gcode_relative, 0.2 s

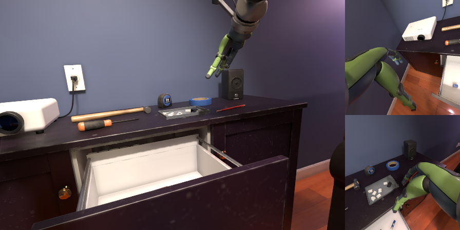R 495 -584 953, 54 -5 -84, -9 -100 0, 45, tips 16 -2 145, 15 84 144, 7 33 81. L 670 -69 1055, 0 0 -100, -100 0 0, 118, tips 15 27 141, 23 -110 144, 6 -110 144. Camera 364 0 965, 43 -87 -23, -90 -42 -7

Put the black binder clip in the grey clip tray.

M2
